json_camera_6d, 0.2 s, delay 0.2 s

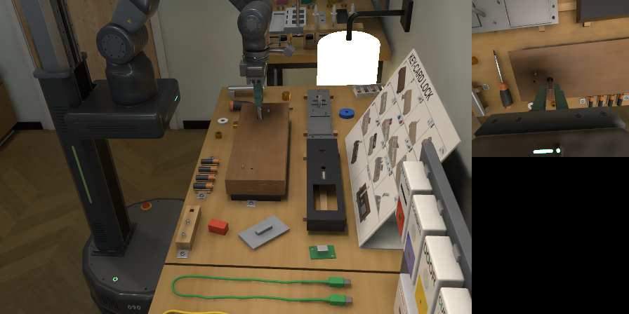R 64 -158 1290, 7 82 56, -13 57 -81, 16. Camera 721, -8 -82 -56
{"arm": {"position": [0.064, -0.158, 1.290], "rotation": [0.989, 0.012, -0.150, -0.131, 0.566, -0.814], "gripper": 0.016}}

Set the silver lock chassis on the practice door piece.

{"arm": {"position": [0.078, -0.180, 1.287], "rotation": [0.989, 0.011, -0.151, -0.130, 0.566, -0.814], "gripper": 0.026}}
